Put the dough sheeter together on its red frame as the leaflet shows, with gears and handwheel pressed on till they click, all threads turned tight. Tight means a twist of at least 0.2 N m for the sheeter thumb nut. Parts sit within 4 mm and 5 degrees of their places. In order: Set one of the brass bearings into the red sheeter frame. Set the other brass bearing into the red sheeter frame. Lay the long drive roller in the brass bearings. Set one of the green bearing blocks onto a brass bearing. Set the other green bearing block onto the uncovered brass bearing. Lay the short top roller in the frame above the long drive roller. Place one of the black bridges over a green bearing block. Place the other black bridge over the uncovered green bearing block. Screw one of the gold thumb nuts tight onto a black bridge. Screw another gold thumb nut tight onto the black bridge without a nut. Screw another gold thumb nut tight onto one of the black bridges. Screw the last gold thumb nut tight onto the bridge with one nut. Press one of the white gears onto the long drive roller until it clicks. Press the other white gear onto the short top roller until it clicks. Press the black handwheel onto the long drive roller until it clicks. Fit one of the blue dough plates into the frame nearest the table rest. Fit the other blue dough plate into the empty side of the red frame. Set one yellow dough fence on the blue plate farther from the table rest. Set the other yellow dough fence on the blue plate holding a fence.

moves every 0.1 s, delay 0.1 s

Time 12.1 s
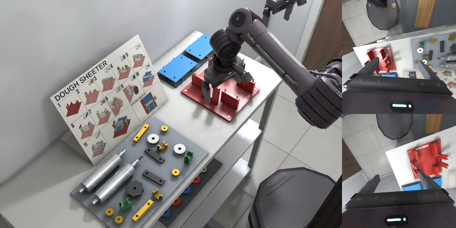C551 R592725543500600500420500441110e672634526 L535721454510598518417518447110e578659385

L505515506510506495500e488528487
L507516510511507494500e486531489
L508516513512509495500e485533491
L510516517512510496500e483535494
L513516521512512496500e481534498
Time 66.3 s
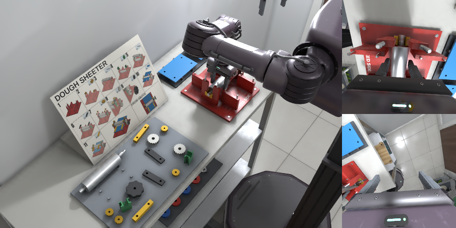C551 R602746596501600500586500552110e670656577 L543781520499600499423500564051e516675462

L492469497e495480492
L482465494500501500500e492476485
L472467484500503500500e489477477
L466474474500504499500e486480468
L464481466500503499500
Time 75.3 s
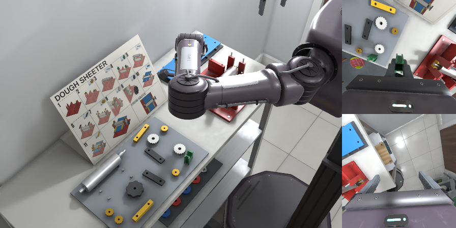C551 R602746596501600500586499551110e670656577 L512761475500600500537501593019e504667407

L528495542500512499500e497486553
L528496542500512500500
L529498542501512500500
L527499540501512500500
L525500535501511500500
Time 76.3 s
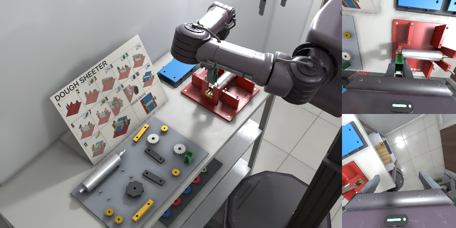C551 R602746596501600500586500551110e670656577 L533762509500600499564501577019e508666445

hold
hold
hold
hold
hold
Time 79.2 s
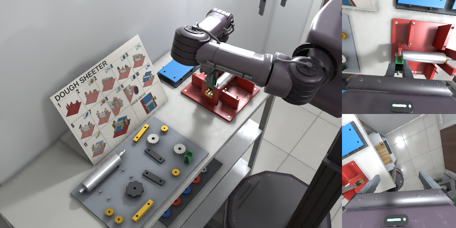C551 R602746596501600500586500552110e670656577 L533770508500600500564500577019e508669447

L500514499
L501509499
L501505499
L500502498
hold
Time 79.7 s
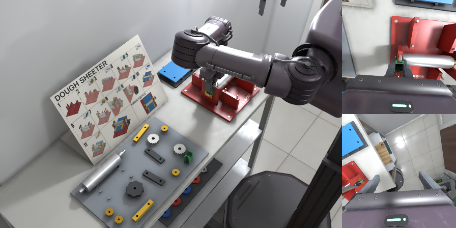C551 R602746596501600500586500552110e670656577 L533776509500600500564500577019e508672448

hold
L500499499500500500515
hold
hold
hold
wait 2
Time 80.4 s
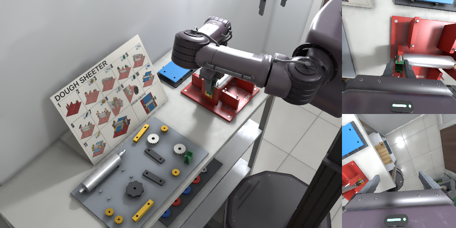C551 R602746596501600500586500551110e670656577 L533776509500600500564500577034e508672448

L501497498
L501492498
L500484498500499500500
L500476498
L498470491500493500500
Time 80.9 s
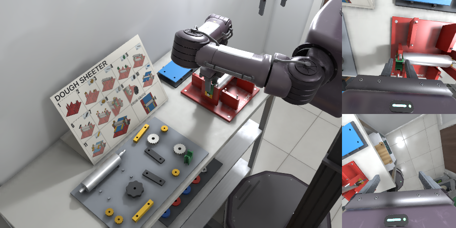C551 R602746596501600500586500552110e670656577 L533771509500600500563500578034e508669446

L494469479500482500500e494483477
L490475467500474500500e493478467
L486487456500470500500e493486459
L484497451500469500500
L484504450500468500500
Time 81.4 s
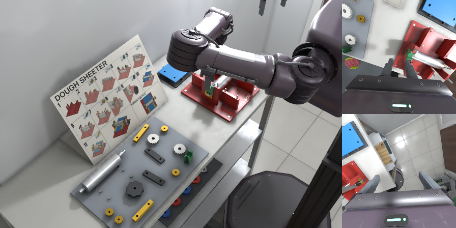C551 R602746596501600500586500552110e670656577 L528759493500600500527500596034e504662426

L484508451500467500500
L484511452500468500500
L485512452499468500500
L485514452499468500500e510509453
L485516453500468500500e515513451
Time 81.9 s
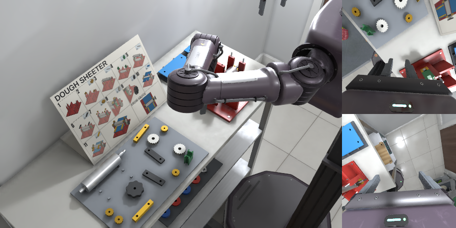C551 R602746596501600500586500552110e670656577 L519764467500600500466500594034e507668397

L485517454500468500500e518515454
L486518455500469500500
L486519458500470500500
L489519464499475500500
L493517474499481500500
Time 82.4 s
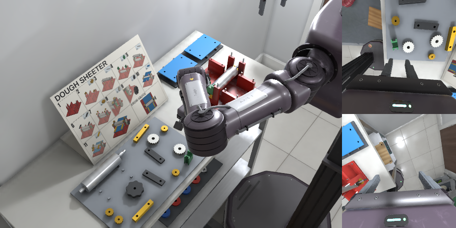C551 R602746595501600500586499551110e670656577 L511775443500600500419500559034e518675375

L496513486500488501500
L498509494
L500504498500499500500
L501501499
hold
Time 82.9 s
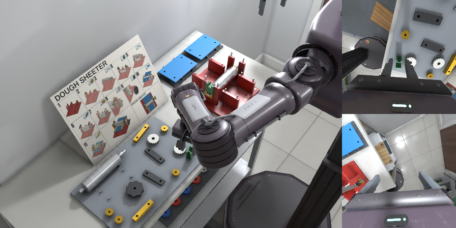C551 R602746596501600500586499551110e670656577 L510780437500600500411500546034e520676373

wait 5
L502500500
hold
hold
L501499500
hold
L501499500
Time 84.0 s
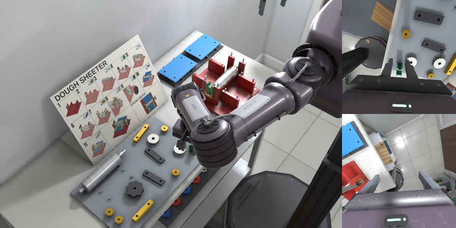C551 R602746596501600500586499552110e670656577 L510780437500600500411500546034e519676373

L502497502
L504494506
L507494516500501500500
L510496524501502500500
L511499525
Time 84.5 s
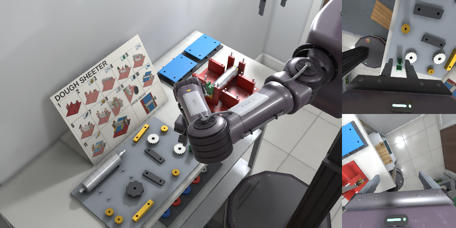C551 R602746595501600500586499551110e670656577 L512778444500600500412500548034e516676378

L510503520500501500500e484497525
L506504511
L502504503
hold
hold
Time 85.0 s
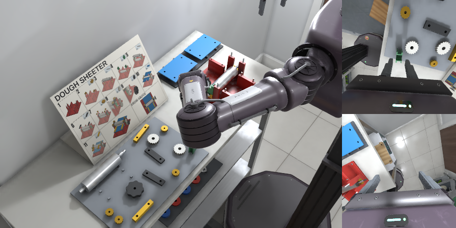C551 R602746596501600500586499552110e670656577 L515780450500600500412500548034e511675385

L500500499
hold
hold
hold
hold
L501503499
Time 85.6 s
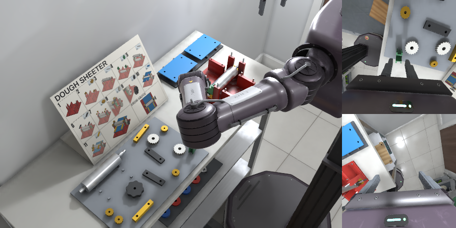C551 R602746596501600500586499552110e670656577 L515780450500600500412500548034e511675385

L501507499
L501513499500501500500
L501517500
L501517499
L500514499
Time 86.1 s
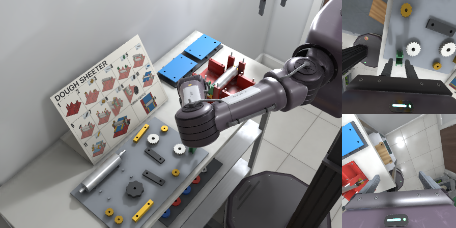C551 R602746596501600500586499551110e670656577 L515787450500600500413500549034e510678388

L500509499
L501505499
hold
hold
hold
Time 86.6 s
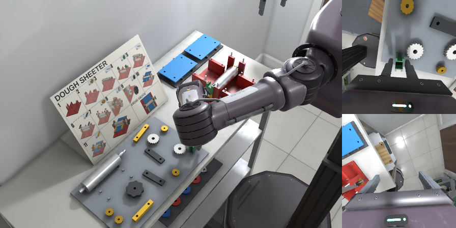C551 R602746596501600500586499551110e670656577 L515791450500600500413500549034e510679389

hold
hold
L500500499500501501466
hold
hold
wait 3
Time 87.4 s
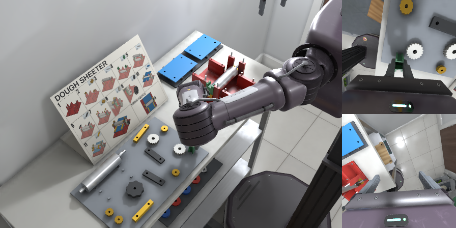C551 R602746596501600500586499552110e670656577 L515791450499600500413499550019e510679389

hold
hold
L501494499
L501488500501501500500
L503480503501504500500
L505472507500509500500
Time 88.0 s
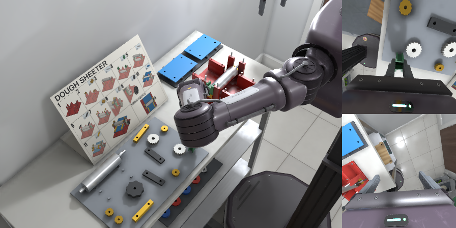C551 R602746596501600500586499552110e670656577 L515786450499600501415499552019e511677387

L509465516500515500500
Re497500501 L514464525499519500500e490485523
L518466532499521500500e486484535
L519470535500521500500e488485540
Re498499500 L521475537500521499500
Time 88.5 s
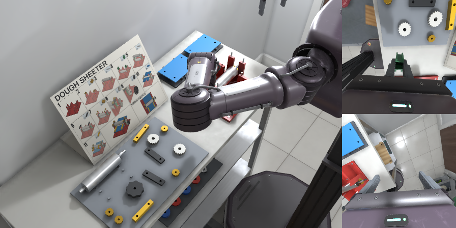C551 R602746596501600500586499551110e670657577 L522768465499600501438499578019e506670399

L522477538500521499500
L522479540500521500500
L523483541500521500500e498486551
L523484542501521500500e504480552
L523486542501521500500e508483551
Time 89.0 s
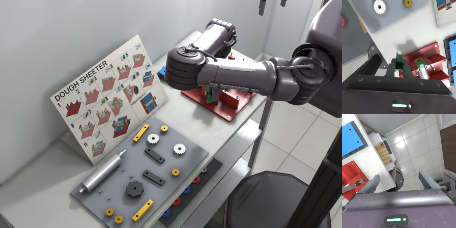C551 R602746596501600500586499552110e670656577 L534757487500600500473500596019e504661426

L523488542500521500500e511489550
L523489541500521500500e513493547
L523491542501521500500e516493544
L523493542501521500500
L523495543501521500500
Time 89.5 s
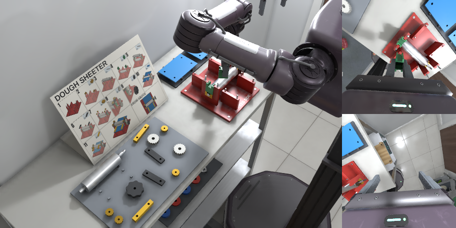C551 R602746596501600500586499552110e670656577 L547752512500600500514500599019e512656452

L523497543501521500500
L523501542500521500500
L523504541500521500500
L522510538501520500500
L519516533501519500500
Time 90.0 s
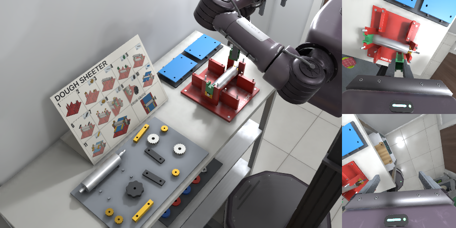C551 R602746596501600500586500551110e670656577 L559754535500600500551500586019e528657474

L512519522501514500500
L506519511501509500500
L502514503501505500500
L500508499
hold
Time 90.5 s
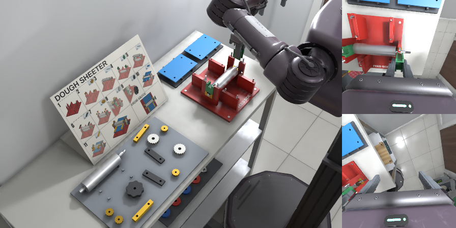C551 R602746596501600500586500552110e670656577 L563763543500600500565500576019e534662480

L500500498
hold
hold
hold
hold
L500499497
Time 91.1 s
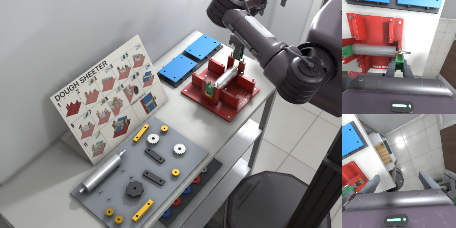C551 R602746596501600500586500551110e670656577 L563763542500600500564500576019e534662480

L499499497
hold
hold
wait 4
L501502498500499500500
L502504498
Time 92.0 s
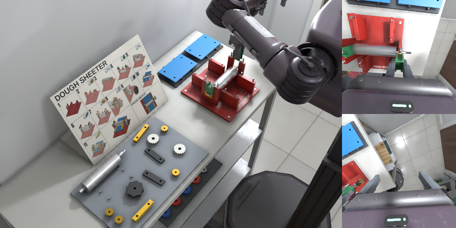C551 R602746596501600500586500552110e670656577 L563763542500600500564500577019e534662480

L501504498500499500500
L500503499
L500503499
L500502498
L500501498
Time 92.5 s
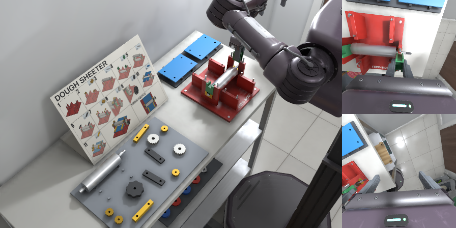C551 R602746596501600500586500552110e670656577 L563765542500600500563500577019e534664481

hold
hold
hold
L500502498
L500507498
L501513498
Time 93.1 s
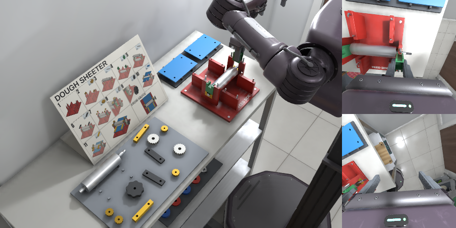C551 R602746596501600500586500552110e670656577 L563767542500600500563500577019e534665481

L501518498
L500517498
L500514498
L500509498
L501505498
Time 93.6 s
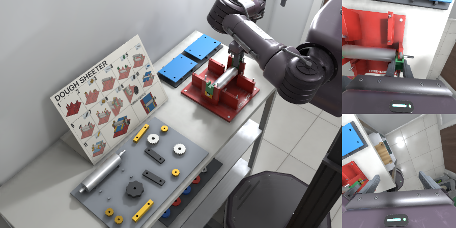C551 R602746596501600500586500552110e670656577 L563775542500600500563500577019e535670482

hold
hold
L500501498500500500537
hold
hold
hold
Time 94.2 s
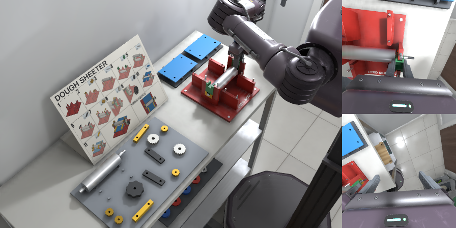C551 R602746596501600500586500552110e670656577 L563776542500600500563500577030e536671482

L500499499
hold
hold
L500494498
L500488498
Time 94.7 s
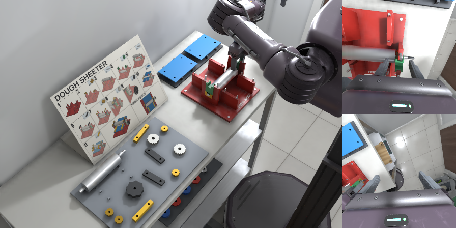C551 R602746596501600500586500552110e670656577 L563775542500600500563500577056e536670482

L500480498
L498473496
L488471488500496500500
L479474478500493500500
L470480470500490500500
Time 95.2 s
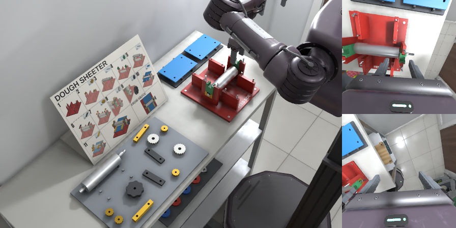C551 R602746596500600500586500551110e670656577 L558762538500600500559500581056e529662476

L464487466500488499500
L462492464500487499500
L462494463499487500500e476493465
L463496463499487500500
L463498463500488500500
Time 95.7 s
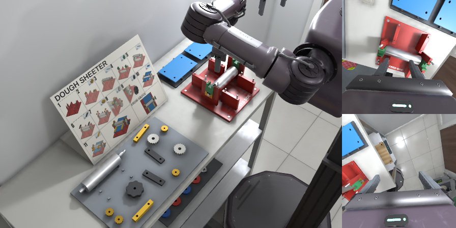C551 R602746596501600500586500552110e670656577 L538758519501600500538500592056e513658455

L462500463500488500500
L462500463500487500500
L462501463499487500500
L462502464499487500500e492499465
L462502464500487501500
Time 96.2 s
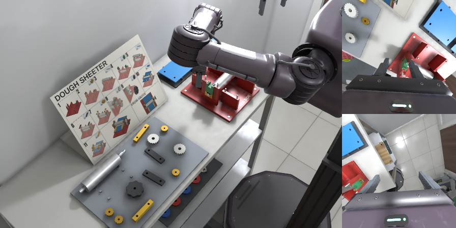C551 R602746596501600500586500552110e670656577 L517759499501600500515500599056e505659432

L462502464500488501500
L462503463500488500500
L462503463500487500500
L462504463500487500500e501503471
L462504464500487500500
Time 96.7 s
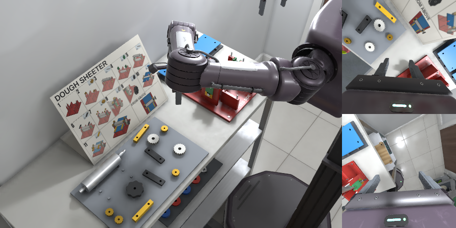C551 R602746596501600500586500552110e670656577 L496760479501600500490500600056e504661412

L463505465500487500500
L463506464500487501500
L463506464500488501500
L463506464500488500500
L463506464500487500500
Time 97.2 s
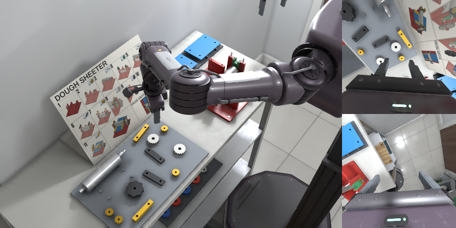C551 R602746596501600500586500551110e670656577 L475764460501600501467500594056e506664399

L463506465500487501500
L463507465499487501500
L463508464499487500500
L463509465500488500500
L464509465500487501500e497516507
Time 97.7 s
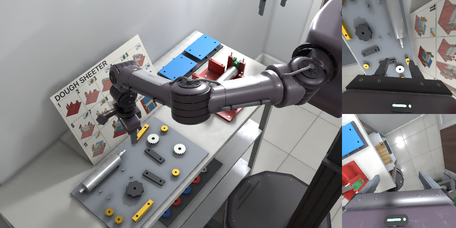C551 R602746596501600500586499552110e670656577 L454768441501600500445500583056e507668397

L464510466500487501500e495517512
L465512465500487500500e493514522
L466513468500488500500
L469514471500489501500
L477515478500492501500
